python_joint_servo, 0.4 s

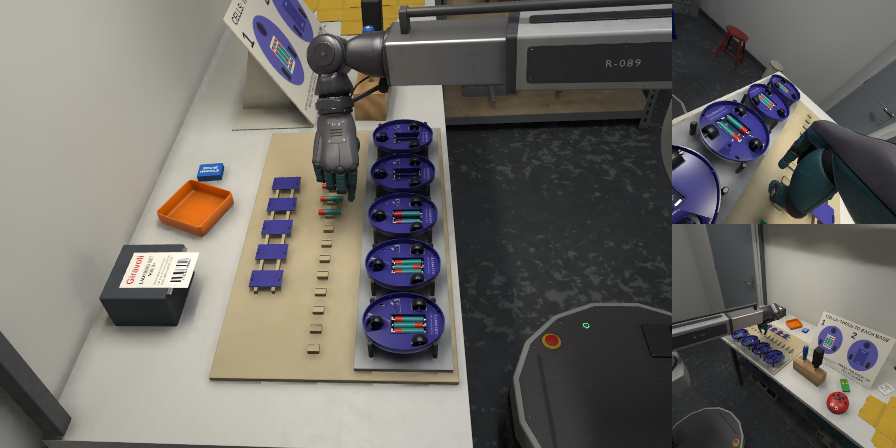R joints 10 85 163 33 -94 -103, 657 -15 81, -1 -5 -100, -5 100 -5, 5, tips 15 30 121, 16 64 122, 7 36 86, -9 31 77, -18 32 69. Torso joints 689. Base. Camera 546 790 778, 13 -71 -69, -99 -8 -10
arm.servo_j([0.183, 1.488, 0.163, 0.581, -1.641, -1.803])
arm.gripper.move(0.005)
arm.move_thumb(0.015, 0.030, 0.121)
arm.move_index(0.016, 0.064, 0.122)
arm.move_middle(0.007, 0.036, 0.086)
arm.move_ring(-0.009, 0.031, 0.077)
arm.move_little(-0.018, 0.032, 0.069)
torso.move(0.689)
base.move(0.000, 0.000, 0.000)

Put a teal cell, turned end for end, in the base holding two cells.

arm.servo_j([0.203, 1.446, 0.217, 0.627, -1.598, -1.813])
arm.gripper.move(0.009)
arm.move_thumb(0.015, 0.028, 0.121)
arm.move_index(0.016, 0.067, 0.123)
arm.move_middle(0.007, 0.036, 0.087)
arm.move_ring(-0.009, 0.031, 0.078)
arm.move_little(-0.018, 0.032, 0.071)
